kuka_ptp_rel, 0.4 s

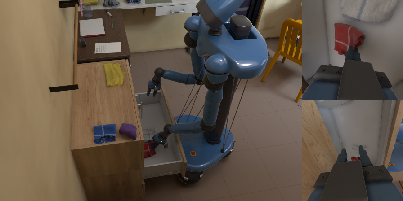R joints 9 -22 130 3 -92 81, 353 -250 588, 27 0 -96, -96 -1 -27, 40. L joints -33 -9 71 -26 -39 -40, 395 86 352, 51 0 -86, -86 0 -51, 3. Torso joints 426. Base. Camera 643 1333 2124, -13 -70 -71, -98 17 1

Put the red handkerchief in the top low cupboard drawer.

L: PTP_REL {A1 -0.87, A2 -0.33, A3 -1.01, A4 5.03, A5 -2.47, A6 -2.55}
L: GRIP(0.0)
